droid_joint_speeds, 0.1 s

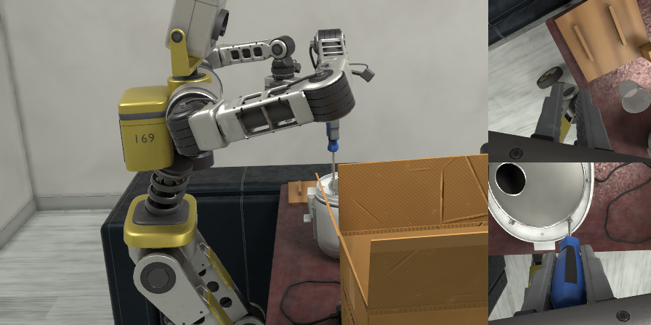R joints 106 26 -83 108 -72 100 -100, 363 -58 325, 0 -3 -100, 8 -100 3, 24. L joints 97 96 -87 127 96 -99 75, 290 391 243, -1 0 -100, 69 -73 0, 15. Torso joints 394. Base. Camera 128 -1618 817, 1 94 -33, 100 -4 -7

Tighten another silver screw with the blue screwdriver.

[-0.07, 0.31, 0.09, 0.21, -0.03, -0.17, 0.10, 1.00, 0.00, -0.01, 0.00, 0.00, 0.00, 0.00, 0.00, 0.87, 0.000, 0.000, 0.000, 0.00]
